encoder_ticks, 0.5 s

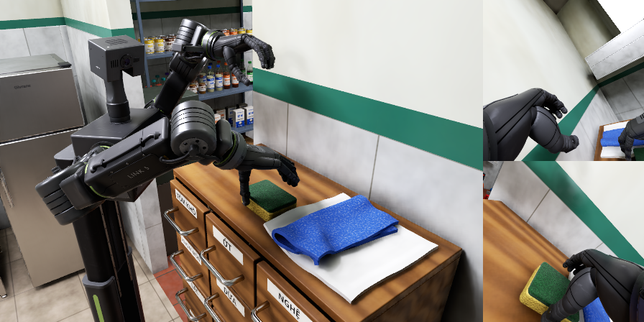R joints 130 62 -103 64 125 -76 -33, 562 -394 41, 19 15 -97, 76 61 24, 78, tips 13 -6 104, 17 85 105, 3 85 105, -11 86 102, -23 85 87. L joints 143 -13 -95 53 -103 51 -104, 518 -249 224, 57 -46 -69, -72 13 -68, 40, tips 13 -13 104, 18 -65 105, 3 -66 106, -11 -66 102, -24 -67 92. Torso joints 945. Camera 636 -974 382, -18 88 -44, 98 19 -2
3533,2748,879,2777,3475,1186,1677,78,13,-6,104,17,85,105,3,85,105,-11,86,102,-23,85,87,3675,1899,970,2649,881,2626,865,40,13,-13,104,18,-65,105,3,-66,106,-11,-66,102,-24,-67,92,945

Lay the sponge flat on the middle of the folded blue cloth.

3516,2774,879,2823,3463,1216,1689,74,13,-3,104,17,82,105,3,81,105,-11,84,102,-23,83,88,3675,1900,970,2649,881,2626,865,40,13,-13,104,17,-65,105,3,-65,105,-11,-65,102,-23,-67,92,945
